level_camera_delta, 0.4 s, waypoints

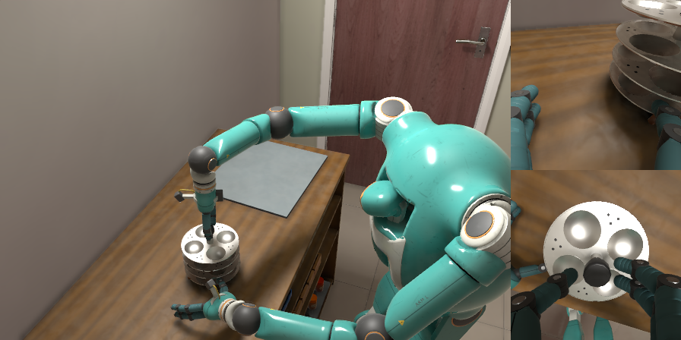R -156 917 999, -2 100 1, -4 -1 100, 41, tips 0 -30 146, 12 29 146, -12 29 146. L -184 1054 873, -59 44 67, 74 -1 67, 126, tips 0 75 146, 12 -74 147, -12 -74 147. Base. Camera 1091, -2 58 81, 100 3 0

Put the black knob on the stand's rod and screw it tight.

R500500500501404500500t500500500i500499500m500500500 L500504500498500501500t500499501 B500500500
